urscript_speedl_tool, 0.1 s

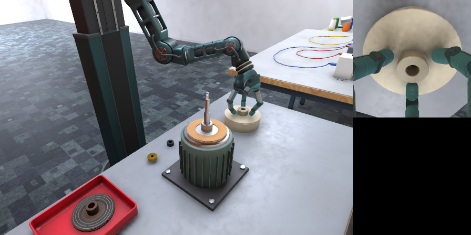R 240 438 749, 0 100 0, -71 0 71, 54, tips 0 -35 152, 32 18 152, -30 17 153. Base. Camera 1224, -2 53 85, 100 5 0

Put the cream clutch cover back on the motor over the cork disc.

speedl(in_tool([0.000, 0.000, 0.000, 0.00, 0.00, 0.00]), a=5)
rq_move(175)
set_thumb([0.000, 0.020, 0.000])
set_index([-0.011, -0.006, 0.000])
set_middle([0.015, -0.009, 0.000])
set_base([0.000, 0.000, 0.00])
